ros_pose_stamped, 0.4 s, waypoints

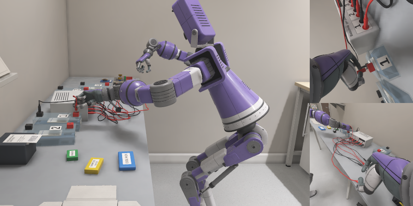R 505 -259 153, -27 22 -94, 63 78 0, 10, tips 17 29 107, 18 65 108, 7 44 74, -10 40 66. L 615 434 103, 47 83 -29, -87 49 0, 0, tips 16 -39 106, 18 -58 109, 7 -45 63, -10 -43 56. Base. Camera -94 1640 518, 26 -93 -27, -96 -28 4
right_pose: {position: {x: 0.5052, y: -0.2593, z: 0.1530}, orientation: {x: -0.330, y: -0.928, z: -0.061, w: 0.165}}
right_gripper: {position: 0.0099}
right_thumb: {thumb_x: 0.0174, thumb_y: 0.0293, thumb_z: 0.1067}
right_index: {index_x: 0.0176, index_y: 0.0646, index_z: 0.1077}
right_middle: {middle_x: 0.0066, middle_y: 0.0437, middle_z: 0.0740}
right_ring: {ring_x: -0.0103, ring_y: 0.0402, ring_z: 0.0658}
left_pose: {position: {x: 0.6149, y: 0.4340, z: 0.1030}, orientation: {x: -0.404, y: 0.693, z: 0.300, w: 0.517}}
left_gripper: {position: 0.0000}
left_thumb: {thumb_x: 0.0155, thumb_y: -0.0386, thumb_z: 0.1058}
left_index: {index_x: 0.0182, index_y: -0.0583, index_z: 0.1087}
left_middle: {middle_x: 0.0067, middle_y: -0.0448, middle_z: 0.0627}
left_ring: {ring_x: -0.0102, ring_y: -0.0434, ring_z: 0.0558}
base: {forward: 0.0000, left: 0.0000, turn_left: 0.000}

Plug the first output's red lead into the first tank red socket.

right_pose: {position: {x: 0.5050, y: -0.2593, z: 0.1530}, orientation: {x: -0.330, y: -0.928, z: -0.061, w: 0.165}}
right_gripper: {position: 0.0097}
right_thumb: {thumb_x: 0.0169, thumb_y: 0.0288, thumb_z: 0.1065}
right_index: {index_x: 0.0176, index_y: 0.0644, index_z: 0.1077}
right_middle: {middle_x: 0.0066, middle_y: 0.0439, middle_z: 0.0736}
right_ring: {ring_x: -0.0103, ring_y: 0.0402, ring_z: 0.0659}
left_pose: {position: {x: 0.6141, y: 0.4333, z: 0.0897}, orientation: {x: -0.403, y: 0.695, z: 0.301, w: 0.514}}
left_thumb: {thumb_x: 0.0215, thumb_y: -0.0606, thumb_z: 0.0897}
left_index: {index_x: 0.0234, index_y: -0.0353, index_z: 0.0907}
left_middle: {middle_x: 0.0067, middle_y: -0.0448, middle_z: 0.0629}
left_ring: {ring_x: -0.0101, ring_y: -0.0430, ring_z: 0.0558}
base: {forward: 0.0000, left: 0.0002, turn_left: 0.000}
